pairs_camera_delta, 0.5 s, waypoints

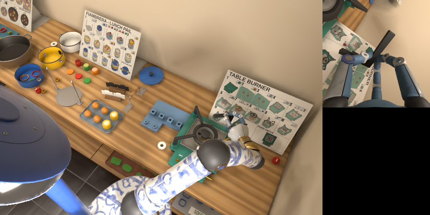R 309 36 1196, -24 -68 69, 10 -73 -68, 8, tips 0 -18 146, 4 7 143, -7 7 143. Base. Camera 2079, 1 -58 -81

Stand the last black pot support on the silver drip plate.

position x=+36 y=+34 z=+46 rotation rx=+8.8 ry=+4.2 rz=-3.9 grip=+1 thumb thumb_x=+0 thumb_y=+25 thumb_z=-14 index index_x=-19 index_y=-16 index_z=-17 middle middle_x=+18 middle_y=-13 middle_z=-14 | base forward=+0 left=+0 turn_left=+0.0
